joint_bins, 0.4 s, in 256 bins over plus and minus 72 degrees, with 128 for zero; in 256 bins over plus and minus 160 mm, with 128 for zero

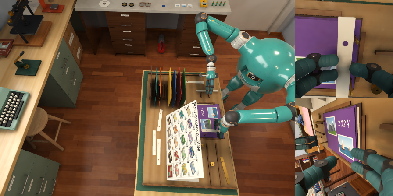R joints 130 89 -111 140 23 -21 -102, 481 -76 895, 51 69 -51, -34 -39 -86, 20, tips 0 -19 145, 12 18 147, -12 18 147. L joints 138 50 -112 68 -59 77 91, 634 158 871, 0 1 -100, 60 80 0, 14, tips 0 16 130, 12 -15 131, -12 -15 131. Torso joints 346. Base. Camera 1218 206 2002, -27 -39 -88, -82 57 0

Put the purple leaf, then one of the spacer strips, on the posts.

128 128 128 128 128 128 128 42 128 128 128 128 128 128 128 128 128 127 128 128 127 128 128 128 0 128 128 128 128 128 128 128 128 128 128 128 128 128
